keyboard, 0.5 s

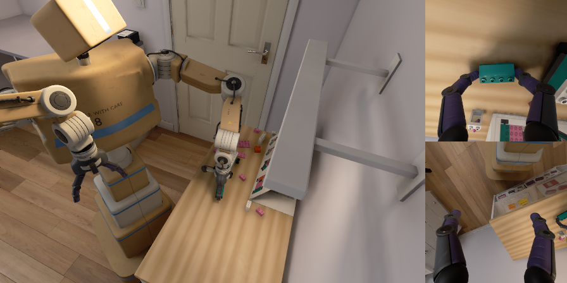R -317 617 423, 0 100 0, 77 0 64, 126, tips 0 -74 146, 0 74 147. L 74 863 584, 0 100 0, 18 0 98, 62, tips 0 41 147, 0 -38 147. Base. Camera 1660, 3 70 72, 100 -5 0

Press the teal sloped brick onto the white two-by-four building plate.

L> r22 w1 q2 x19 thumb 0 -31 -9 index 0 43 -18
